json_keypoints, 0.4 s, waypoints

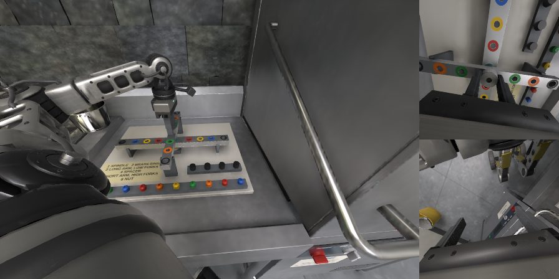R 210 -280 297, 0 0 -100, 0 100 0, 110. L 349 446 129, 0 0 -100, -76 -65 0, 33. Base. Head 40 38. Camera 106 55 418, 60 51 -62, 64 -77 0
{"right": {"points": [210.1, -280.4, 417.2, 210.1, -345.3, 297.2, 210.1, -215.3, 297.2]}, "left": {"points": [349.5, 446.8, 248.6, 329.0, 429.2, 128.7, 369.5, 463.5, 128.5]}, "base": [0.0, 0.0, 0.000], "head": [0.699, 0.665]}

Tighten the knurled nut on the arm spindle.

{"right": {"points": [209.9, -280.2, 417.3, 210.0, -345.1, 297.2, 210.0, -215.1, 297.3]}, "left": {"points": [349.2, 447.6, 248.5, 324.2, 452.2, 128.5, 374.4, 442.8, 128.5]}, "base": [0.0, 0.1, 0.000], "head": [0.697, 0.664]}
